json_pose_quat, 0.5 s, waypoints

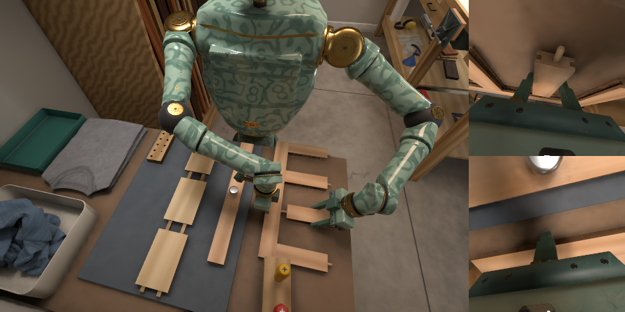R 428 98 816, 0 0 -100, -100 -3 0, 0. L 426 272 820, 3 -57 -82, 100 3 1, 50. Base. Camera 780 112 1569, -57 -17 -80, -24 97 -3
{"right": {"position": [0.428, 0.098, 0.816], "rotation": [0.002, 0.716, -0.698, 0.000], "gripper": 0.000}, "left": {"position": [0.426, 0.272, 0.820], "rotation": [0.220, 0.667, 0.682, -0.205], "gripper": 0.050}, "base": [0.000, 0.000, 0.000]}

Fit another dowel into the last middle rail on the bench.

{"right": {"position": [0.429, 0.103, 0.816], "rotation": [0.001, 0.716, -0.698, 0.000]}, "left": {"position": [0.426, 0.261, 0.819], "gripper": 0.040}}
